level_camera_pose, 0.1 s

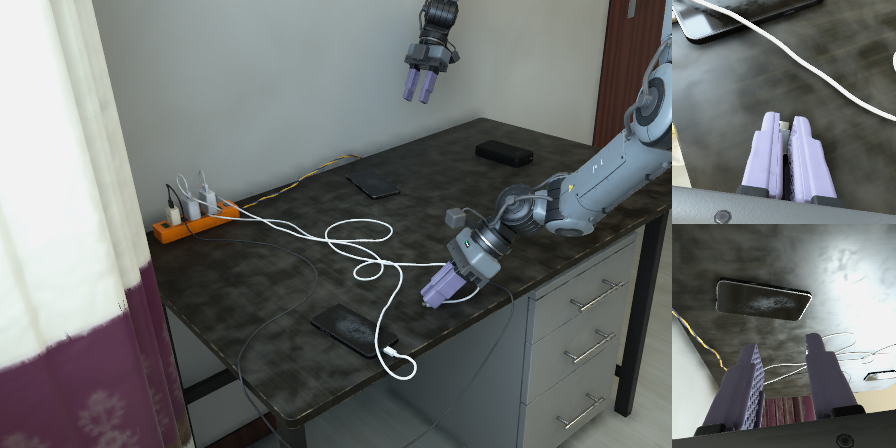R 166 436 1526, -34 85 -40, 76 0 -65, 35. L 124 612 922, -71 70 -7, -10 0 100, 10. Base. Camera 1380, -3 45 89, 100 7 0
R541609632466585460576500435035 L531653481429570493490500600010 B500500500

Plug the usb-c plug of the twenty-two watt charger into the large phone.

R541609631466585460576501436000 L532648481429571493490500600000
